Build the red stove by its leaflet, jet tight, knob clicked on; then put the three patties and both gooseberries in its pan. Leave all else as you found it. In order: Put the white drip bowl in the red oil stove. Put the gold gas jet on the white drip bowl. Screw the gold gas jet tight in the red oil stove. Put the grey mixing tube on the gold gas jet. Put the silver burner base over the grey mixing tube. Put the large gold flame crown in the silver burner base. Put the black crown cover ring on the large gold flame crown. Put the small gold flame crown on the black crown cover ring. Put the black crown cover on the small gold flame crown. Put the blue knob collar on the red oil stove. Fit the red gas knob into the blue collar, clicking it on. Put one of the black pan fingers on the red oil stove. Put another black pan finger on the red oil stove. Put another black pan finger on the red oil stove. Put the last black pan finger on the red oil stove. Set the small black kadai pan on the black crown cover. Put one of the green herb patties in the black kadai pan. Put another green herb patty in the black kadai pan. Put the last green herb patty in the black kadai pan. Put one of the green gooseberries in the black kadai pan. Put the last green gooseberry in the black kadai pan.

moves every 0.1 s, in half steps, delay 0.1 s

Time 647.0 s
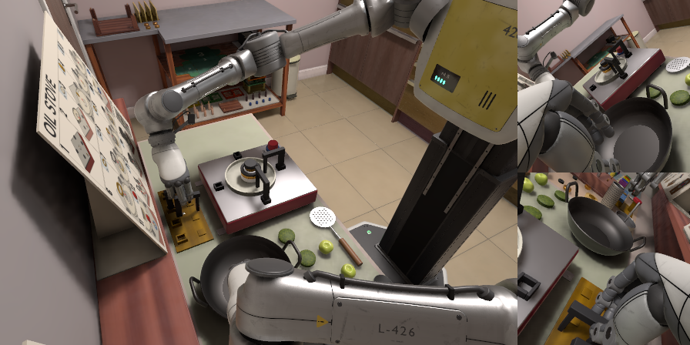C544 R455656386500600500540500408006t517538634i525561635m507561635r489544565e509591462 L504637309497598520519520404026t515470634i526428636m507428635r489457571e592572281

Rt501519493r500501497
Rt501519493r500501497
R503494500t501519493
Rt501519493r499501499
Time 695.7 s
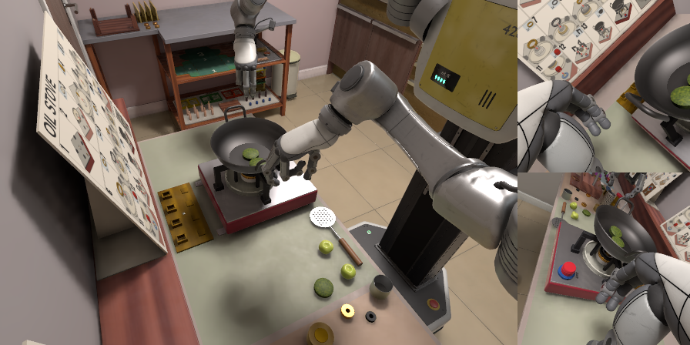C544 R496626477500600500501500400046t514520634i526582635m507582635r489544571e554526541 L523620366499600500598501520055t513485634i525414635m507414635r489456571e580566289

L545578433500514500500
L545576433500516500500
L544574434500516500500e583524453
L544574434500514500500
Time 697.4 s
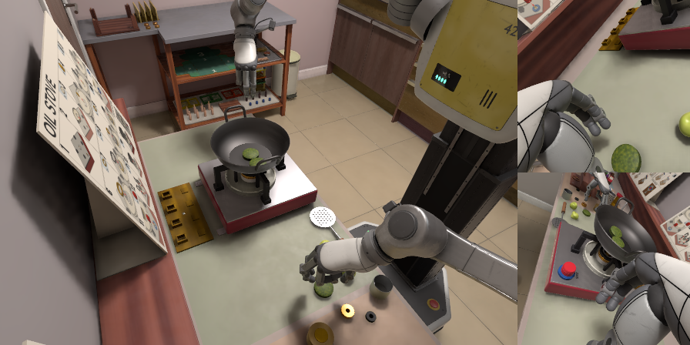C544 R496626477500600501501501400046t514520634i526582635m507582635r489544571e553526540 L544662333500600500600500494054t513484634i525414635m507414635r489456571e625584267

L503548500
L503536500
L503524497e498512504
L502510499
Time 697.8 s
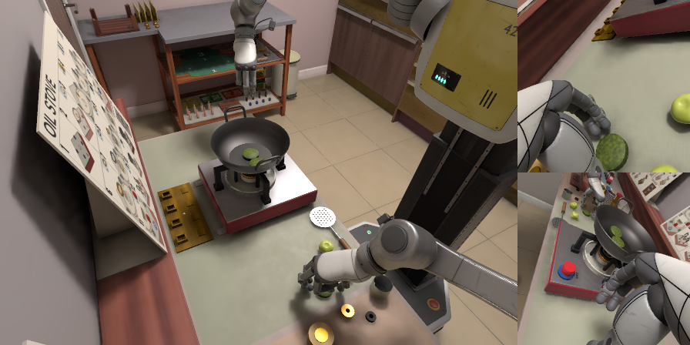C544 R496626477500600501501501400046t514520634i526582635m507582635r489544571e553526540 L544671333500600500600500494054t513484634i525414635m507414635r489456571e625589269

hold
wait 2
Lt501496500i500503500m500503500
Lt501495500i500505500m500505500
Lt501495500
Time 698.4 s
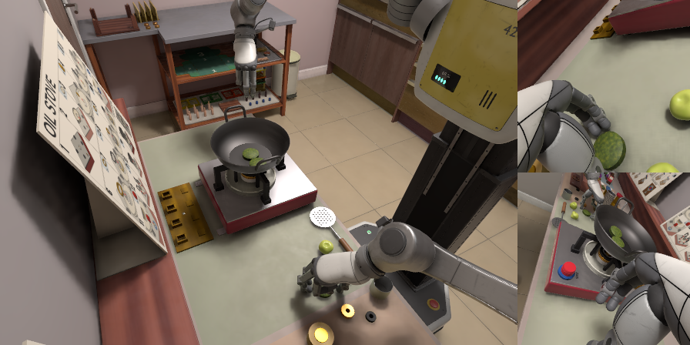C544 R496626477500600501501501400046t514520634i526582635m507582635r489544571e553526541 L544673333500600500600500494053t513484634i525414635m507415635r489456571e625590269

Lt501495500i500505500m500505500
Lt501495500i500504500m500505500
Lt501496500i500504500m500505500
Lt500500499i500505500m500499500
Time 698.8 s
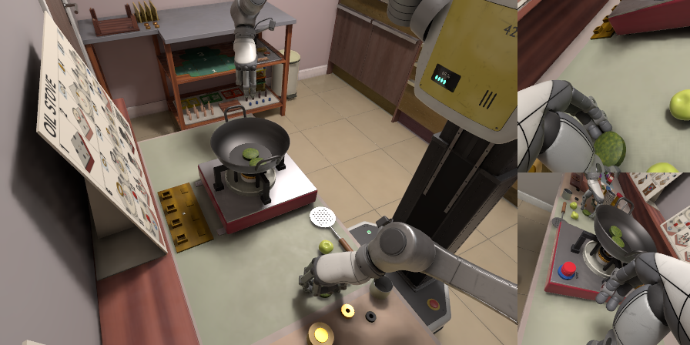C544 R496626477500600501501501400046t514520634i526582635m507582635r489544571e553526541 L544672333500600500600500494041t514478634i525421635m507421635r489456571e625590269

Lt500496499i500501500m500501500
Lt501494499m500502499r500500498
Lr500500497
Li500502499r500500497
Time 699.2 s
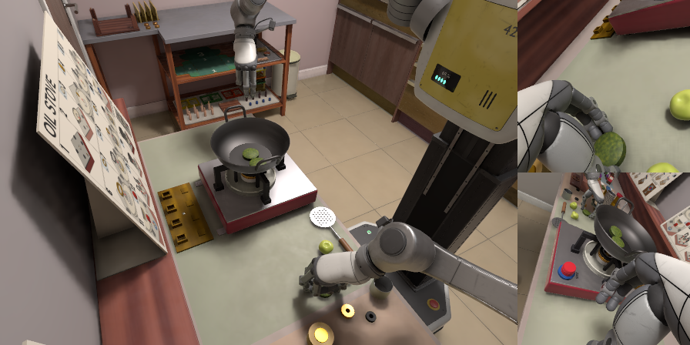C544 R496626477500600501501501400046t514520634i526582635m507582635r489544571e553526541 L544672333500600500600500494039t514477634i525421636m507421635r489456570e625590269

Lr500500497
Lr500499498
Lr500499498
hold
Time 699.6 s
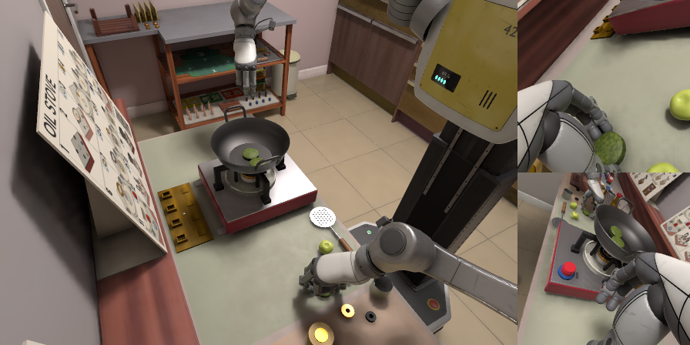C544 R496626477500600501501501400046t514520634i526582635m507582635r489544571e553526541 L544672333500600500600500494038t514476634i526422635m507421635r489455566e625590269

L503494500
L503486500
L496468508
L488448523500496500500
L480432538500494500500
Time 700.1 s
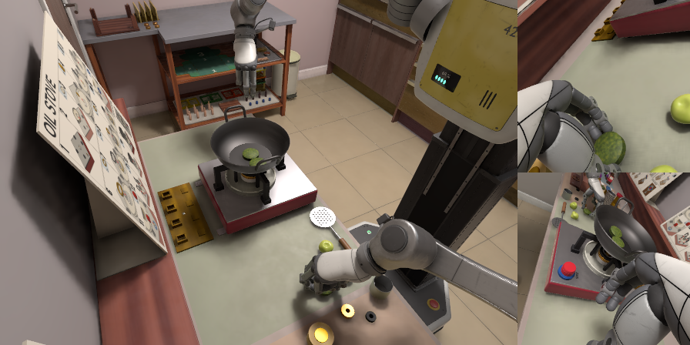C544 R496626477500600501501501400046t514520634i526582635m507582635r489544571e553526541 L544669333500600500600500494038t514476634i526422635m507422635r489455566e624588269

L473424549500492500500e439474512
L469420556500490500500e429472518
L467420557500490500500e426474524
L469420556500490500500e427470525
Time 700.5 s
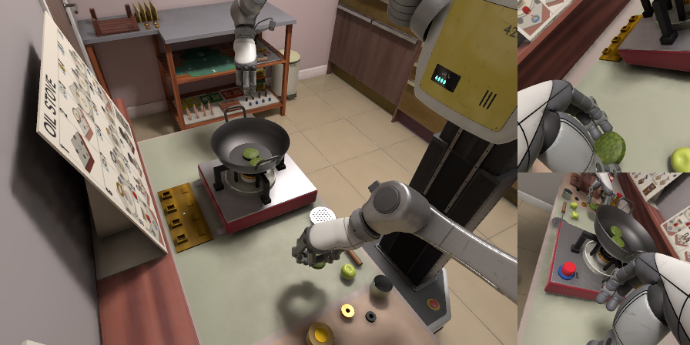C544 R496626477500600501501501400046t514520634i526582635m507582635r489544571e553526541 L538654343500600500600500500038t514476634i526422635m507422635r489455565e613583271

L469418556500490500500
L467418557498490501500
L468420558500490500500
L470420557500490500500e424458546
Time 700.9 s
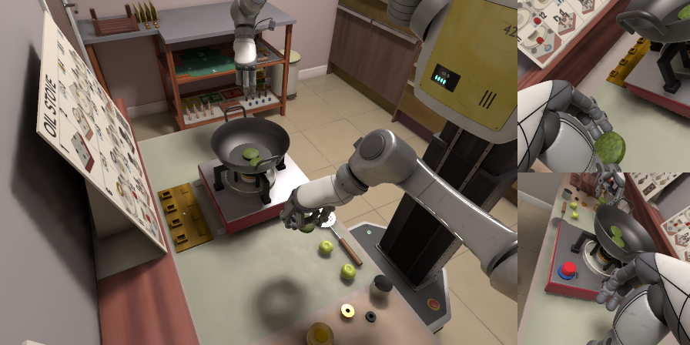C544 R496626477500600501501501400046t514520634i526582635m507582635r489544571e553526541 L531637355500600500600500507037t514476634i526422635m507422635r489455565e598577278

L469420556500490500500e428452545
L469420556500490500500
L468420558500490500500
L465430561498490501500t499497500m500502500
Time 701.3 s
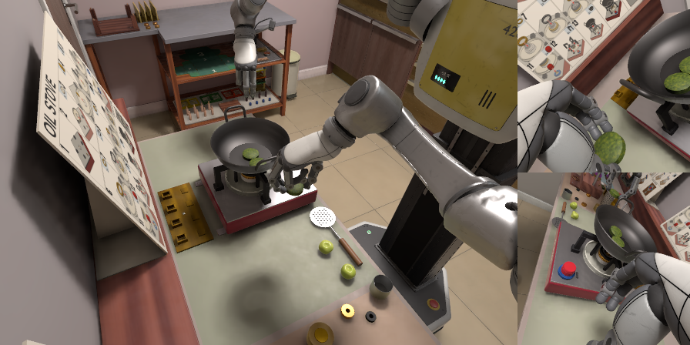C544 R496626477500600501501501400046t514520634i526582635m507582635r489544571e553526541 L524621368500600500599500515037t514476634i526422635m507422635r489455565e583568288

L462448566498490501500
L460468573500488500500e437478583
L455486580500486500500t499496499i500502500m500503499e440490590
L452502585501486502500e444502600
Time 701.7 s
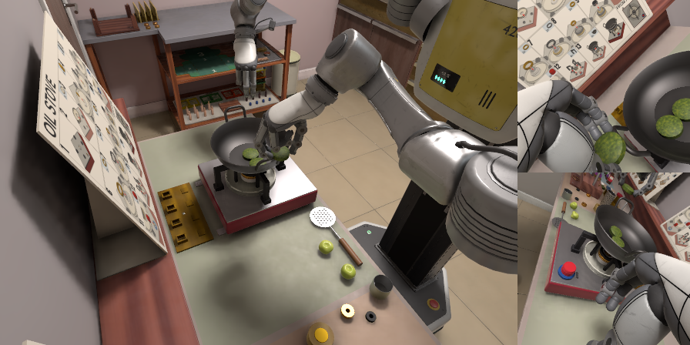C544 R496626477500600501501501400046t514520634i526582635m507582635r489544571e554526541 L516610382500600500597500523037t514476634i526422635m507422635r489455565e569562303

L452514585500486503500e452510601
L453520584500486503500e459512603
L452522583500484503500e466512605
L454524581501484502500e471512608
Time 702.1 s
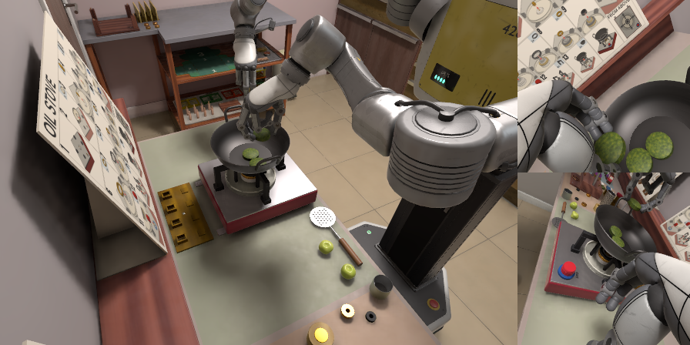C544 R496626477500600501501501400046t514520634i526582635m507582635r489544571e553526541 L505612401500600500594500533037t514475634i526423635m507423635r489455565e559562324

L455526580501486502500e478512608
L465536564500490503500t499496499i499502500m500502500e487506587
L478548539501494504500t499496499e493492556
L490554516t499496500e493478535
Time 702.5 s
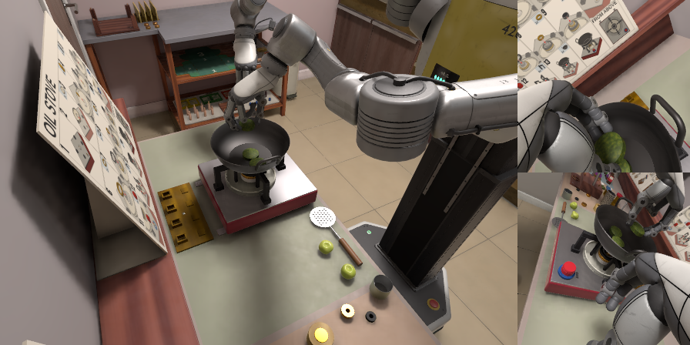C544 R496626477500600501501501400046t514520634i526582635m507582635r489544571e554526541 L496618417501600499590499543036t514475634i526423635m507423635r489455565e555564346

L498556501501498502500t499497500i500502500e497478521
L502550496t499497500e497488518
L502540496t499496499i500503500m500503500e501502510
L503528497t499495499
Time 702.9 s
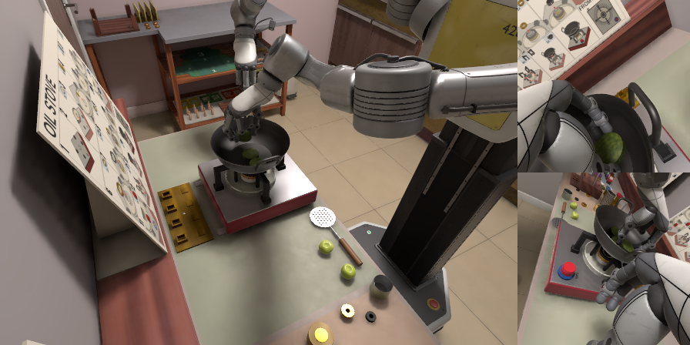C544 R496626477500600501501501400046t514520634i526582635m507582635r489544571e554526541 L494630420500600500590500544036t514476634i525423635m507423635r489455565e554560351

L504514499t499495499
L504506499t499495499
Lt499495499
Lt499495499
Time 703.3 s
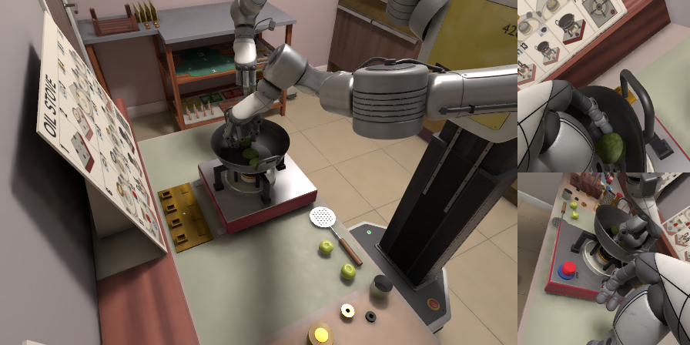C544 R496626477500600501501501400046t514520634i526582635m507582635r489544571e553526541 L494634419500600500590500544036t514475634i525424636m507423636r489455565e554562351

Lt499495499
Lt499496499
Lt499498500i500501500m500501500
Lt500500501i500499500m500500501
Lt500501500m500499500
Li500499500
